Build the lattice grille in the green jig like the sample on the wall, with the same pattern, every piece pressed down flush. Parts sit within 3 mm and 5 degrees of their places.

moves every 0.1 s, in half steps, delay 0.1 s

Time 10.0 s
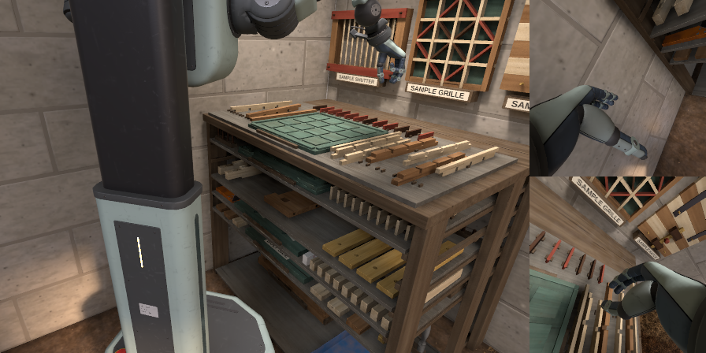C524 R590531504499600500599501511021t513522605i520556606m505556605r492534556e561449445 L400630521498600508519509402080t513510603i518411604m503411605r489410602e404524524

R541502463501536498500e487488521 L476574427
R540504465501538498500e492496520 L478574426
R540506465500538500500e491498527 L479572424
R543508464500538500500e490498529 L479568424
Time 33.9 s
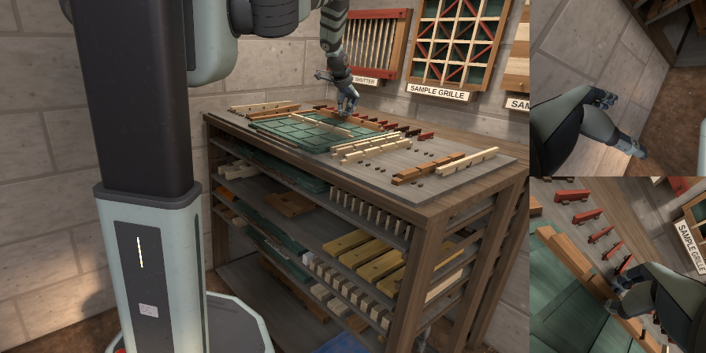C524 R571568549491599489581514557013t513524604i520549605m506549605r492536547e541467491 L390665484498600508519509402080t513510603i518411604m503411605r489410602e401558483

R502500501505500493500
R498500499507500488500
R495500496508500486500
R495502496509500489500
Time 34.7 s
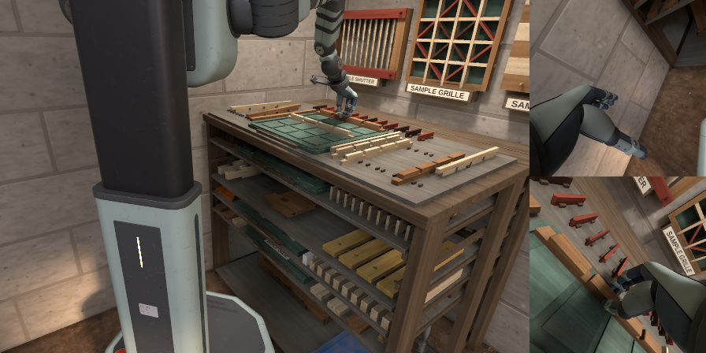C524 R570569549502600497582500558013t513523604i520548605m505548605r492536547e539467492 L390665484498600508519509402080t513510603i518411604m503411605r489410602e401558483

hold
R498496499
R498494499t501515495i499494498m499493496
Rt500505499i500498499m500497499
Rt500499500i500501500m501500500
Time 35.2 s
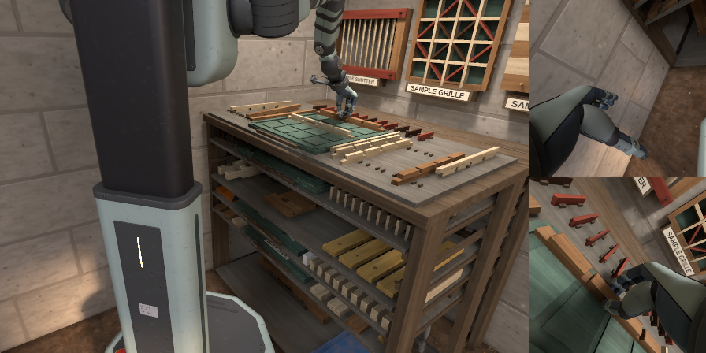C524 R570568550502600497582500558013t513523604i520549605m505548605r492536547e539466492 L390665484498600508519509402080t513510603i518411604m503411605r489410602e401558483

Rm500501500
Ri500501500
Rt500500499i500501500m500501500
Rt500497500i500503500m500503500
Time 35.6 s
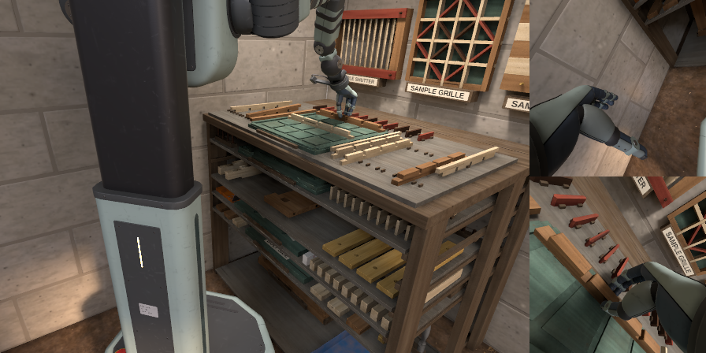C524 R570568550502600497582500558017t513521605i520550605m505550606r492536547e539466492 L390665484498600508519509402080t513510603i518411604m503411605r489410602e401558483

Rt500494500i500508500m500509500r500499502
Ri500508500m500509500r500499504
Rt500498500i500506500r500499504
Rt500501500r500499505
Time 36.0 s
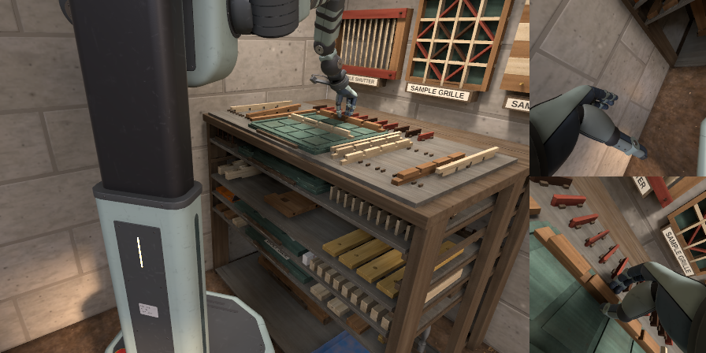C524 R570568550502600497582500558028t513516604i520557605m506557606r492535549e539466492 L390665484498600508519509402080t513510603i518411604m503411605r489410602e401558483

Rt500503500r500499504
R499496497r500500503
R499488497r500500502
R500478496
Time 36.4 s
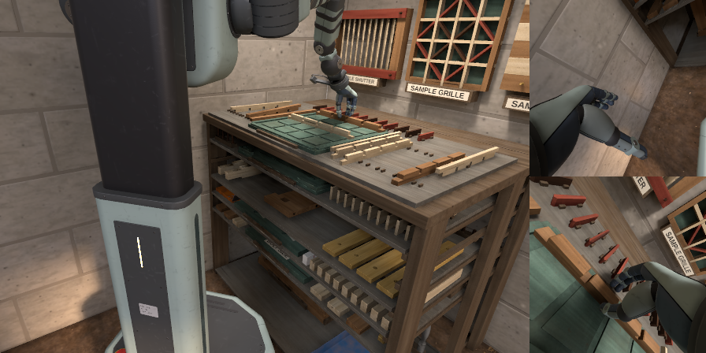C524 R570568550502600497582500558029t513518604i520559605m506560606r492534554e539466492 L390665484498600508519509402080t513510603i518411604m503411605r489410602e401558483

R501464492500498500500
R504454480500494500500e518466473
R508460454500484500500
R514474430500474500500
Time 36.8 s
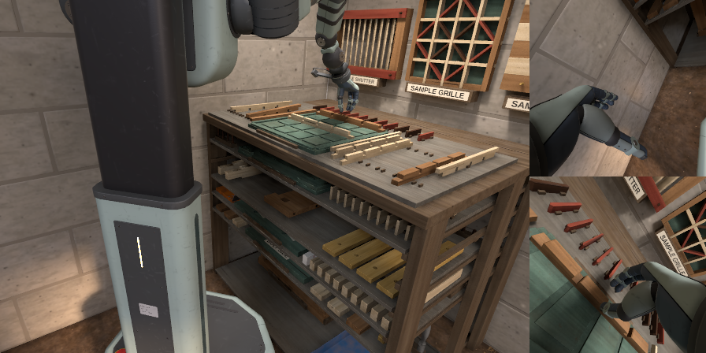C524 R571561548502600497580500559028t513519604i520560605m506560606r492534555e541460488 L389665484498600508519509402080t513510603i518411604m503411605r489410602e401558483

R516486414500468500500
R516494407501466503500
R516498407501464503500
R516500407499464502500
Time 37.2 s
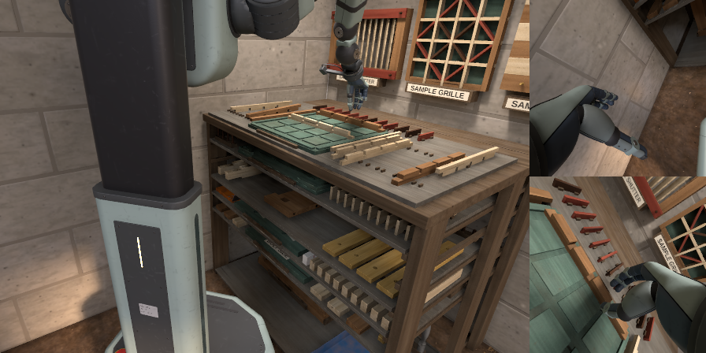C524 R574557531503600498565500576028t513519604i520560605m506560606r492534555e552452471 L390665484498600508519509402080t513510603i518411604m503411605r489410602e401558483

R516498407499464502500
R516498407501464503500
R514500408502464501500e516494424
R514500408500464500500e495484464
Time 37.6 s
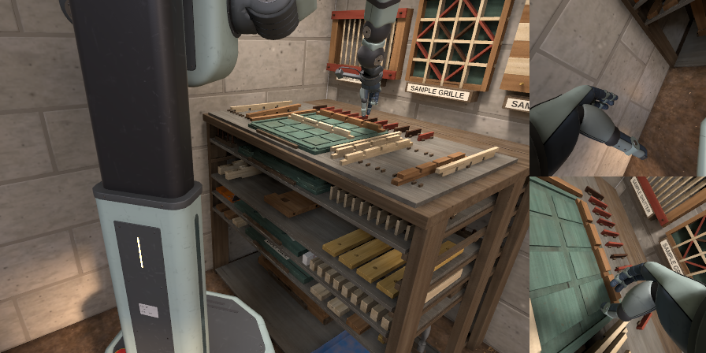C524 R578558510502600499542500591028t513519604i520560605m506560606r492534555e561450448 L390665484498600508519509402080t513510603i518411604m503411605r489410602e401558483

R516498409500466500500e488482493
R518498408500466500500e493490508
R518498408499464502500e499502517
R518498408501464503500e508512507
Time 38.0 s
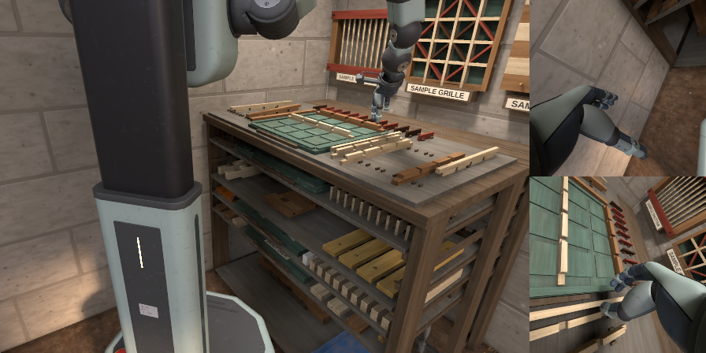C524 R582558490502600500516500599028t513519604i520560605m506560606r492534555e560447444 L390665484498600508519509402080t513510603i518411604m503411605r489410602e401558483

R518498408502464501500
R518498408500464500500
R518498408500466500500e520528478
R516498409499466502500e522536483
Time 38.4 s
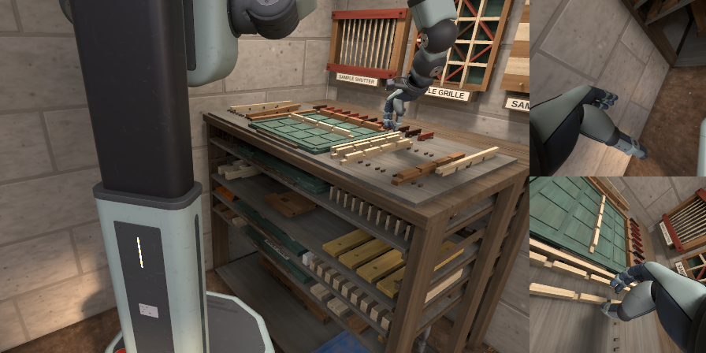C524 R586558470501600500487500599028t513519604i520560605m506560606r492534555e562450442 L390665484498600508519509402080t513510603i518411604m503411605r489410602e401558483

R516500409499464502500e521538474
R516500409500464500500
R516504414500468500500
R515510422499470502500
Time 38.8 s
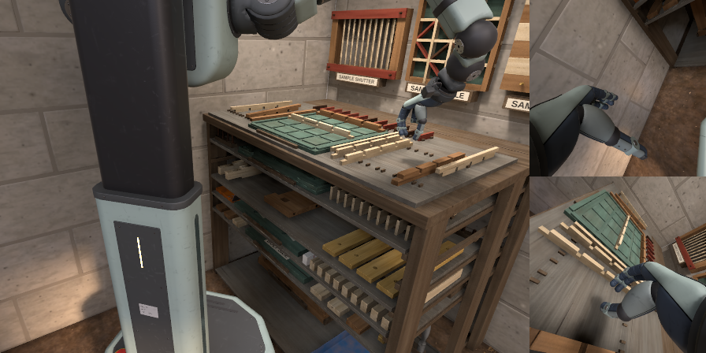C524 R590558449501600500461500592028t513519604i520560605m506560606r492534555e567458436 L390665484498600508519509402080t513510603i518411604m503411605r489410602e401558483

R511520435499474502500
R507526451500482500500
R503526471500490500500
R501522487
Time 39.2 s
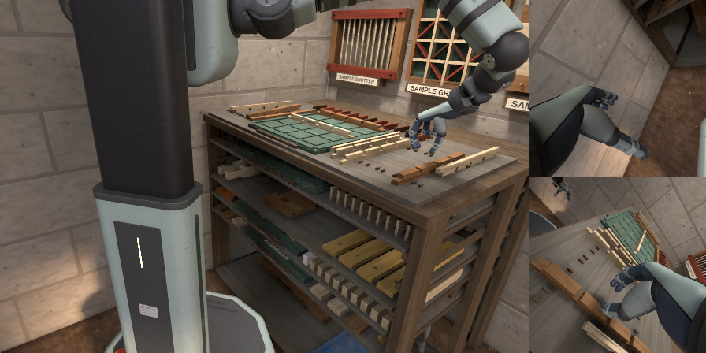C524 R593562435499600500444499583028t513519604i520560605m506560606r492534555e570468428 L390665484498600508519509402080t513510603i518411604m503411605r489410602e401558483

R499512497500498500500
hold
hold
R496498498
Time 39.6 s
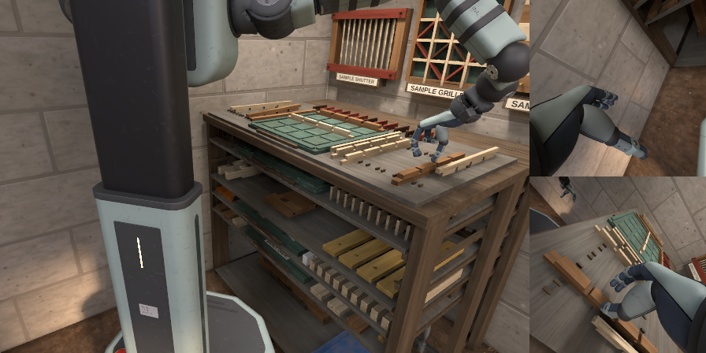C524 R593565433499600500442499581028t513519604i520560605m506560606r492534555e571471426 L390665484498600508519509402080t513510603i518411604m503411605r489410602e401558483

hold
R497504497501500498500
R495512496
R493522495499500497500
R495528496t500502500i500499500m500497500
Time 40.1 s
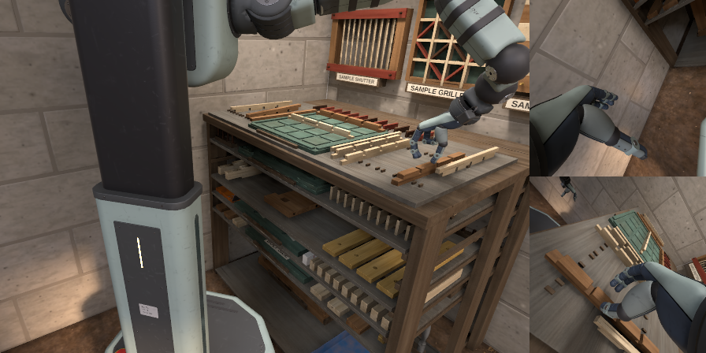C524 R593567433500600501442499581028t513519604i520560605m506560606r492534555e571472426 L390665484498600508519509402080t513510603i518411604m503411605r489410602e401558483

R497526497t500505500i500496500m500494500
R498518499i500496500
R498508499t500505500i500496500m500494500
Rt500504500i500496500m500494500
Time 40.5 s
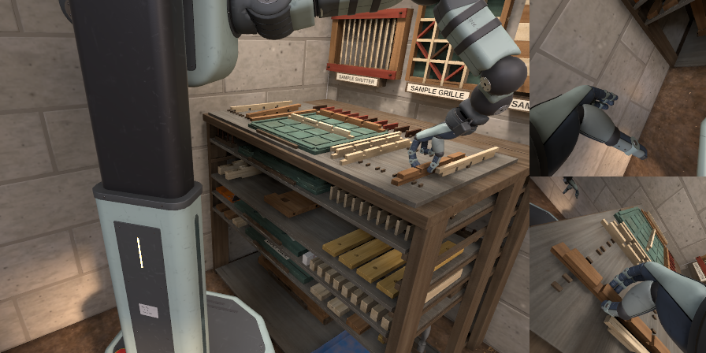C524 R593572432501600500442500581021t513522604i520556605m506555606r492534555e571475425 L390665484498600508519509402080t513510603i518411604m503411605r489410602e401558483

Rt500504500i500495500m500494500
Rt500499500i500495500m500499499
Ri500495500
Rt500506498i500499499m499495498
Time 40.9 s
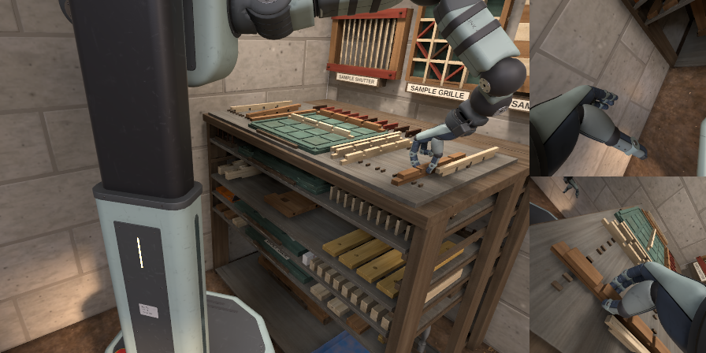C524 R593573432501600500442500581016t513523605i520552605m506551606r492534555e571475425 L390665484498600508519509402080t513510603i518411604m503411605r489410602e401558483

Rt501516496i499497498m499492497r500500498
Rt502522493i498494497m499489496
Rt502522492i498492497m499489495r500500497
R498490499t502521493
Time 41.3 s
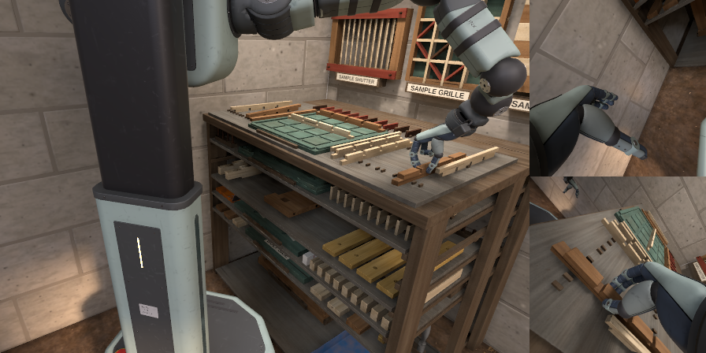C524 R593573432501600500442501581013t513525604i520551605m505551605r492534554e571475425 L390665484498600508519509402080t513510603i518411604m503411605r489410602e401558483

R498480499i499491497m500488495r500500498
R496468498r500500498
R496456498
R496446498r500500498
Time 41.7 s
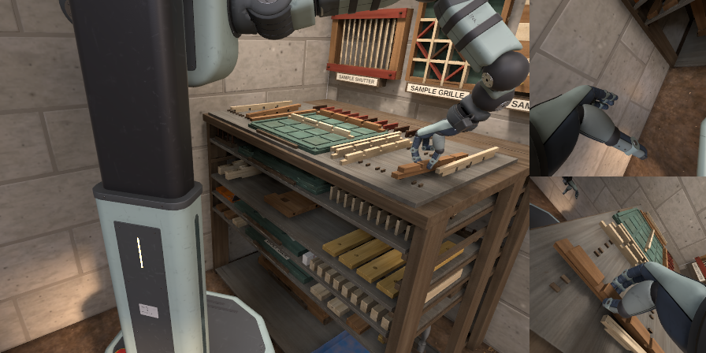C524 R593569432501600500442501581013t513525605i519551605m506550606r492534551e571473426 L390665484498600508519509402080t513510603i518411604m503411605r489410602e401558483

R496440498
R498444499t501520493m498488494r500500498
R498452499e489466491
R496464498e490472487
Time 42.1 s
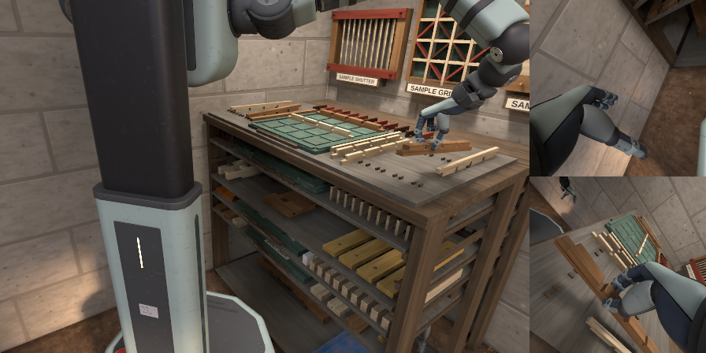C524 R593557432501600500441501581013t513525605i520551605m506551606r492534549e569465429 L390665484498600508519509402080t513510603i518411604m503411605r489410602e401558483

R496476498r500501499e493482491
R496488498
hold
R499498497
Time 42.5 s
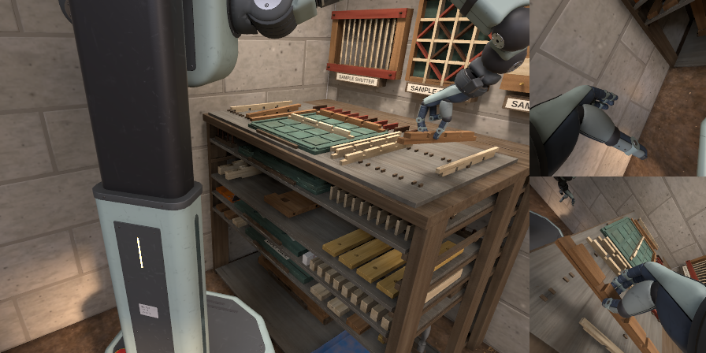C524 R592552432501600500441500581013t513525605i520551605m505550606r492535548e567460427 L390665484498600508519509402080t513510603i518411604m503411605r489410602e401558483

Rr500501499
hold
B497499506
B491498517
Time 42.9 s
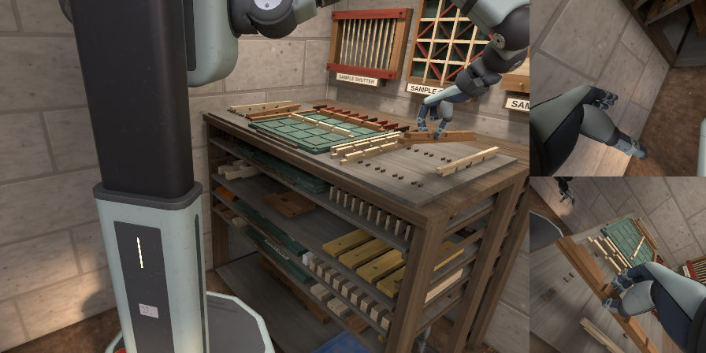C524 R593552432501600500441501581013t513525605i520551605m505550606r492536547e567461427 L390665484498600508519509402080t513510603i518411604m503411605r489410602e401558483

B484495530
B477493542
B472491552
B468490559
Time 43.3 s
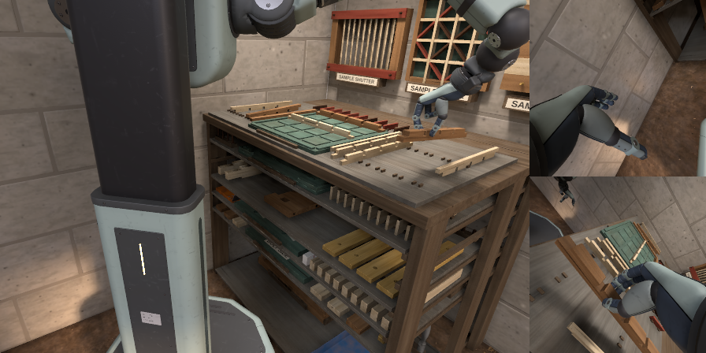C524 R592552438501600500435501576013t513525605i520551605m505550606r492536547e568461431 L386665473497600508528508404080t513510603i518411604m503411605r489410602e397558472

B465489566
R497498501 B462487572
Rt500520493i499492498m499487494 B461486575
B461487574
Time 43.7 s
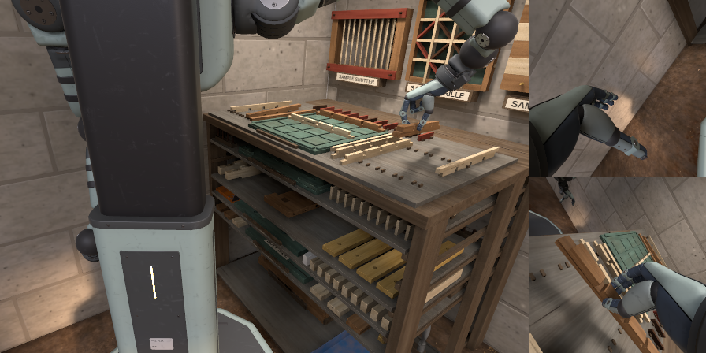C524 R589552452501600500421501561013t513525605i520551605m505550606r492536547e567461440 L380665444496600507546508412080t513510603i518411604m503411605r489410602e392558446

B462487573
B463487570
B466488565
B469490558
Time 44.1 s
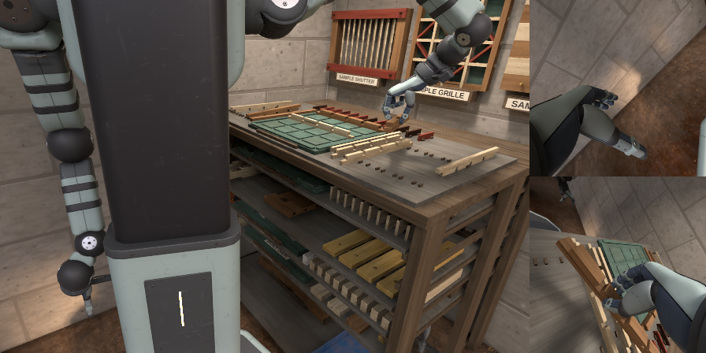C524 R583552466501600500409501542013t513525605i520551605m504550606r492536547e564461449 L381665412494600506565509424080t513510603i518411604m503411605r489410602e392558417

B474492549
B480494539
B486496527
B492498514
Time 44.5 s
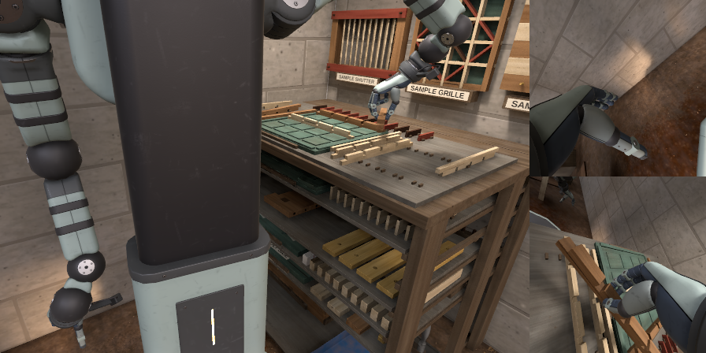C524 R577552475500600500404500527013t513525605i520551605m504550606r492536547e560461456 L386665390493600506576509435080t513510603i518411604m503411605r489410602e396558396

hold
Rt499520493m501487493
hold
R498498499502500501500
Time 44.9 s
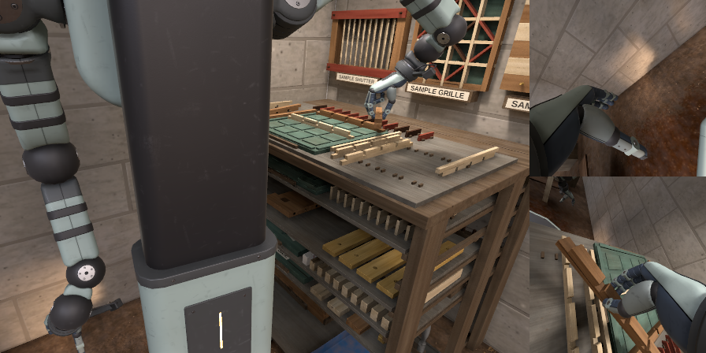C524 R576552476501600500403501525013t513525605i520551605m504550606r492536547e560460457 L387665387493600505577509437080t513510603i518411604m503411605r489410602e396558393

hold
hold
hold
Re504494491
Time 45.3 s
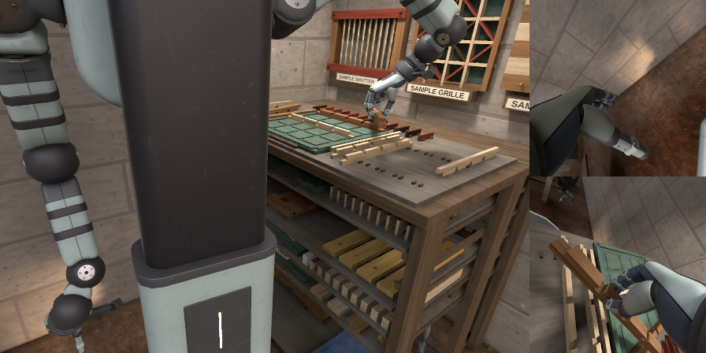C524 R576552477500600501403500525013t511525605i520550605m506550606r492536547e560461456 L387665387493600505577509437080t513510603i518411604m503411605r489410602e396558393

hold
Rt502520493e503492486
R494498498500504500500
R491496501500508500500
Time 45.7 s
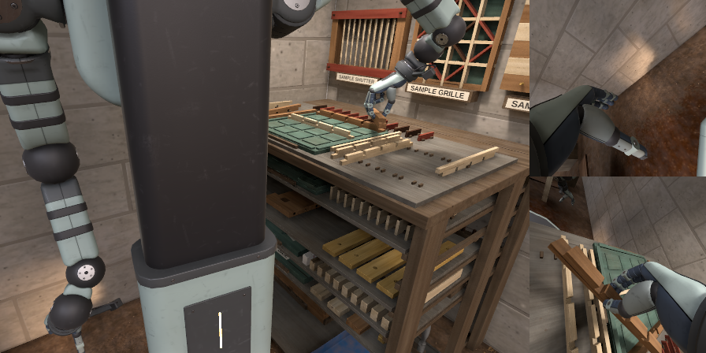C524 R576552477500600501403500525013t511525605i520550605m506550606r492536547e561459454 L387665387493600505577509437080t513510603i518411604m503411605r489410602e396558393

R485498505500512500500e490496513
R477498508502518501500
R469498511502526501500
R464498513502530501500
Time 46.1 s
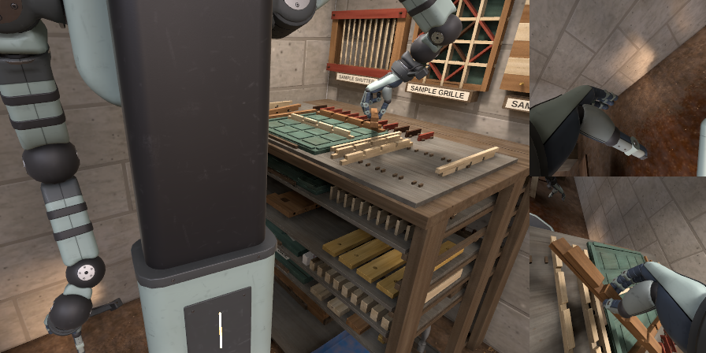C524 R573552478500600501406500534013t512525605i520550605m506550606r492536547e558457456 L387665387493600505577509437080t513510603i518411604m503411605r489410602e396558393

R462496515502534501500e484472498
R460496514504536502500
R457498515504536502500
R456498517501538503500
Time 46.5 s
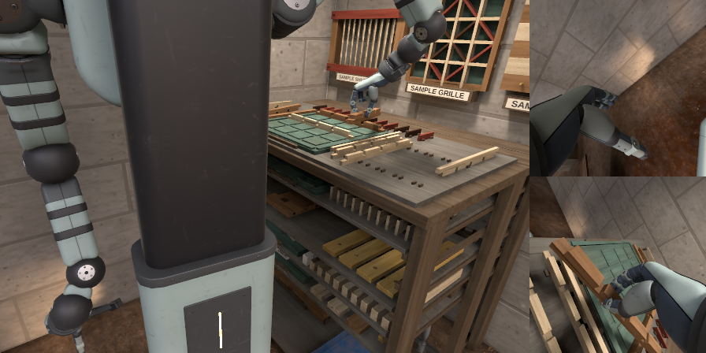C524 R564552482499600503418498557013t512525605i520550605m506550606r492536547e554451456 L387665387493600505577509437080t513510603i518411604m503411605r489410602e396558393

R456498517501538503500
R459498516504536502500t503520493m498486492
R459498516504536500500
R457496515502536501500
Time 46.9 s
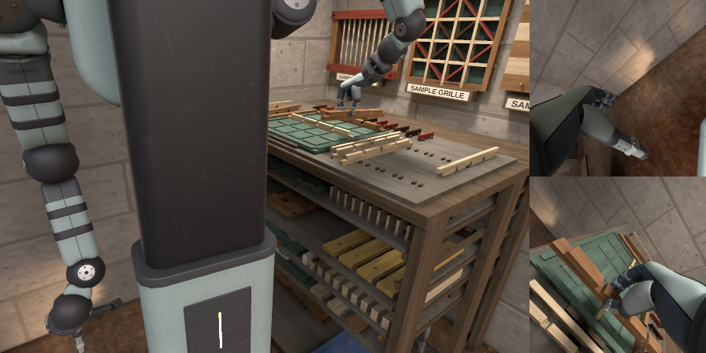C524 R555552486499600504437496578013t512525605i520550605m506550606r492536547e549446457 L387665387493600505577509437080t513510603i518411604m503411605r489410602e396558393

R457496515502538501500
R459498516503538499500
R459498516503536499500
R457498515502536501500t500520493
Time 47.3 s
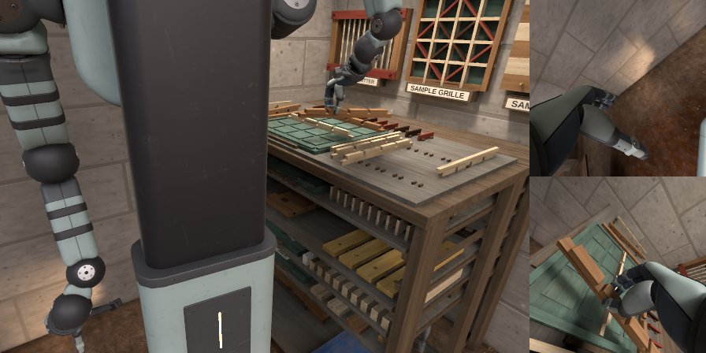C524 R546552490500600506462495592013t514525605i520551605m504549605r492536547e544442458 L387665387493600505577509437080t513510603i518411604m503411605r489410602e396558393

R457498515503536499500
R459498516503536499500e471490514
R459498516503538499500
R459496516503538499500
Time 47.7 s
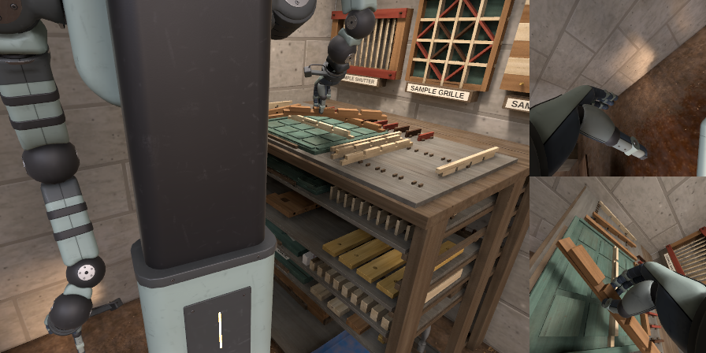C524 R537552495502600507489493599013t514525605i520551605m504549605r492536547e538439461 L387665387493600505577509437080t513510603i518411604m503411605r489410602e396558393

R459496516503538499500
R461496516503536497500
R462498515503534497500
R463496515503532499500t499520493e308524521
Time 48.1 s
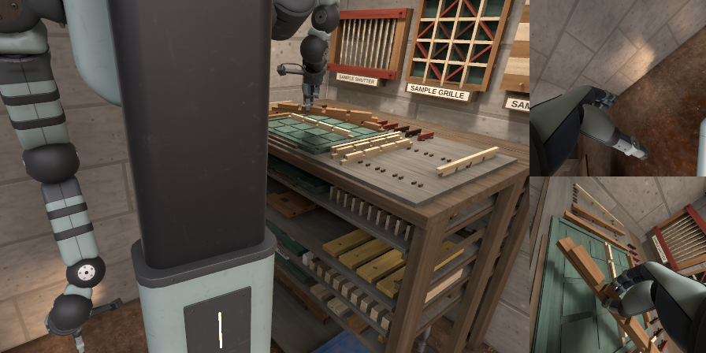C524 R528552499505600508517491598013t514525605i520551605m504549605r492536547e515437470 L387665387493600505577509437080t513510603i518411604m503411605r489410602e397558393

R463496515503534499500e310536495
R463496515504536500500e323546473
R463498517504538500500e363542461
R463500517503540499500e413524460
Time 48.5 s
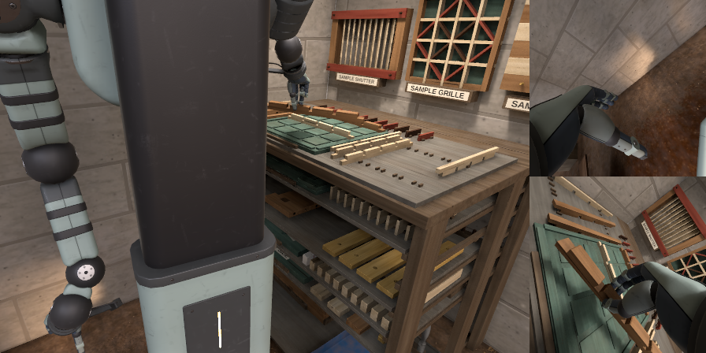C524 R519552503508599508541490591013t513525605i520551605m504549605r492536547e475444471 L387665387493600505577508437080t513510603i518411604m503411605r489410602e397558393

R462504519503540497500e453510472
R462508519503538497500e480504485
R462512519503536499500e494506500
R464518520503534499500e498514510
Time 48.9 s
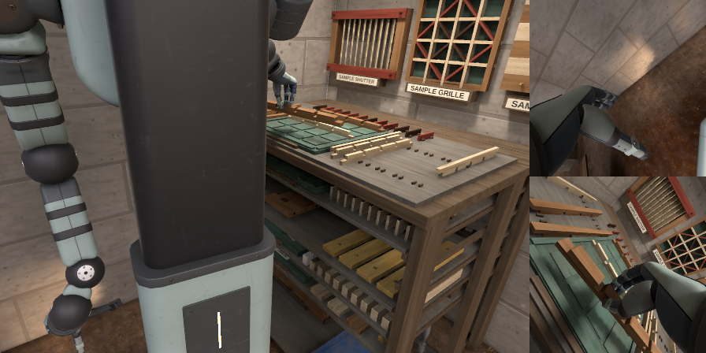C524 R510553507512599506565488575013t513525605i520551605m504549605r492536547e462448465 L387665387493600505577509437080t513510603i518411604m503411605r489410602e396558393

R471530514501528498500e504526523
R480542507501518498500e508536533
R490540503501510498500e507536531
R500532500e502530520
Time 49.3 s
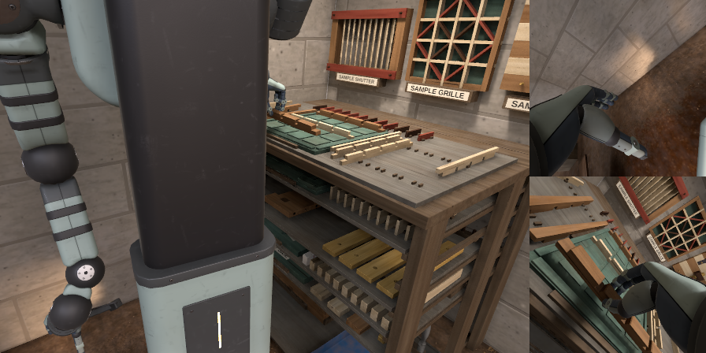C524 R503560510514599505579486560013t513525605i520551605m504549605r492536547e463453469 L386665387493600505577509437080t513510603i518411604m503411605r489410602e396558393

R503518499e498518510
R501504498
hold
Rt498520493
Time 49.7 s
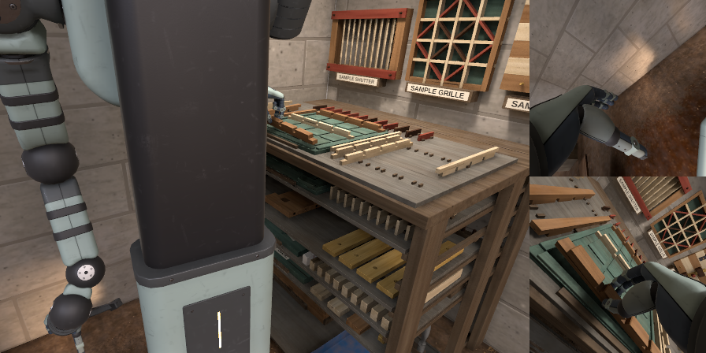C524 R503565510515599504580486558013t513525605i520551605m504549605r492536547e463457472 L386665387493600505577509437080t513510603i518411604m503411605r489410602e397558393

hold
hold
hold
R502500501
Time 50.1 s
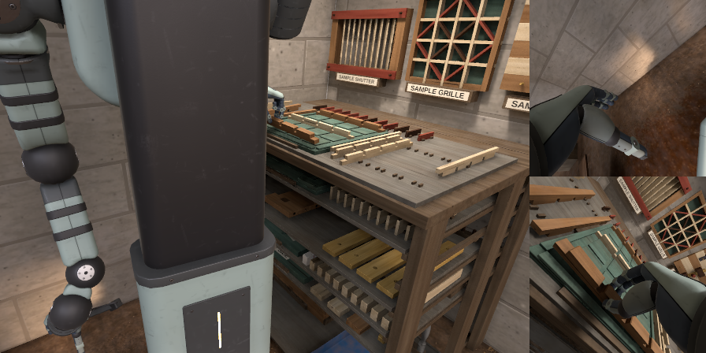C524 R503565510515599504580486558013t512525605i520550605m504549605r492536547e463457472 L387665387493600505577509437080t513510603i518411604m503411605r489410602e397558393

hold
R503498499
hold
hold
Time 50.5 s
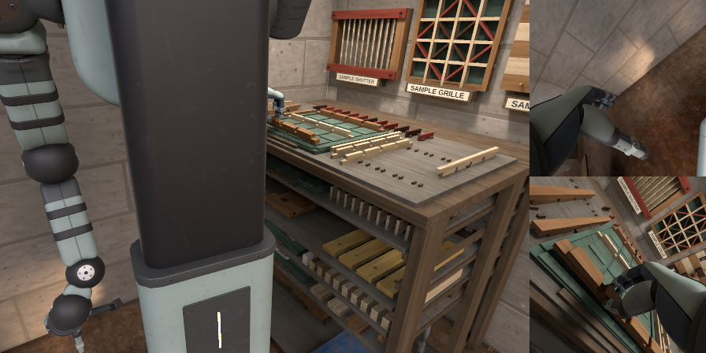C524 R503565510515599504580486558013t511525605i520550605m504549605r492536547e463457472 L387665387493600505577509437080t513510603i518411604m503411605r489410602e397558393

R505504504498498504500
R509510510499498508500
R508512507
R504510502499500502500
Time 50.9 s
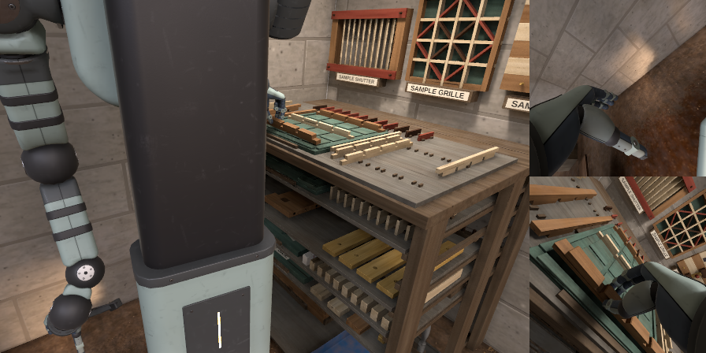C524 R504566512512599504580488559013t511525605i520550605m504549605r492536547e465457474 L386665387493600505577509437080t513510603i518411604m503411605r489410602e397558393

R502506496
R502504494
R502504494498500499500
R500506496
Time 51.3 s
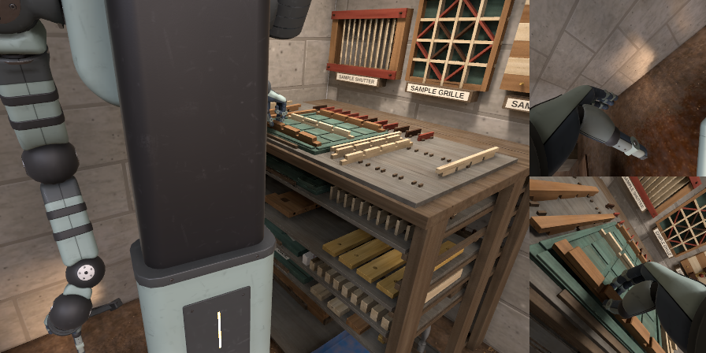C524 R505568512511599504580489559013t511525605i520550605m504549605r492536547e466459475 L387665387493600505577509437080t513510603i518411604m503411605r489410602e397558393

R498504495496500498500
R496502494t501520493i499493497
R496500494497500503500
R496502494495500507500
